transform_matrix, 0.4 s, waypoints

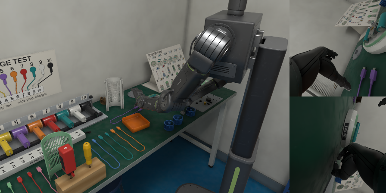R 376 -307 807, 9 -80 -60, 99 11 0, 6, tips 15 26 91, 15 53 92, 5 36 62, -8 34 55, -18 33 50. L 565 -94 886, 65 -27 -71, -40 68 -62, 81, tips 13 10 103, 18 -89 104, 3 -90 105, -11 -90 102, -24 -88 86. Base. Camera -105 964 1582, 43 -76 -48, -86 -51 2
right matrix: -0.066 0.994 0.087 0.376 0.593 0.110 -0.797 -0.307 -0.802 -0.001 -0.597 0.807; gripper: 0.006; thumb: 0.015 0.026 0.091; index: 0.015 0.053 0.092; middle: 0.005 0.036 0.062; ring: -0.008 0.034 0.055; little: -0.018 0.033 0.050
left matrix: -0.649 -0.400 0.647 0.565 -0.685 0.678 -0.267 -0.094 -0.332 -0.617 -0.714 0.886; gripper: 0.081; thumb: 0.013 0.010 0.103; index: 0.018 -0.089 0.104; middle: 0.003 -0.090 0.105; ring: -0.011 -0.090 0.102; little: -0.024 -0.088 0.086
base: 0.000 0.000 0.000

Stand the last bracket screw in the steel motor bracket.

right matrix: -0.065 0.994 0.088 0.374 0.595 0.109 -0.796 -0.307 -0.801 0.001 -0.599 0.804; thumb: 0.015 0.025 0.091
left matrix: -0.648 -0.404 0.645 0.566 -0.685 0.679 -0.263 -0.094 -0.332 -0.612 -0.718 0.885
base: 0.000 0.000 -0.001
